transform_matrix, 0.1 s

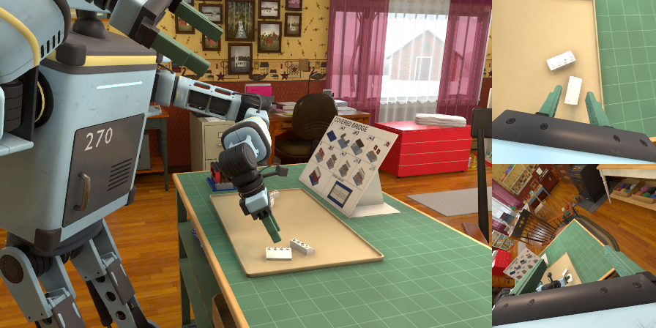R 458 -255 511, 74 39 -54, 20 -90 -39, 110. L 476 109 73, 43 14 -89, 29 -96 -1, 46. Base. Camera 692 -797 501, -30 92 -26, 95 31 0
right matrix: 0.641 0.196 0.742 0.458 -0.180 -0.901 0.394 -0.255 0.746 -0.387 -0.543 0.511; gripper: 0.110
left matrix: 0.855 0.291 0.429 0.476 0.256 -0.957 0.138 0.109 0.450 -0.008 -0.893 0.073; gripper: 0.046
base: 0.000 0.000 0.000

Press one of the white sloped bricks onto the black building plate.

right matrix: 0.641 0.197 0.742 0.457 -0.180 -0.901 0.395 -0.254 0.746 -0.387 -0.542 0.511
left matrix: 0.856 0.288 0.429 0.477 0.258 -0.958 0.128 0.107 0.447 0.002 -0.894 0.063
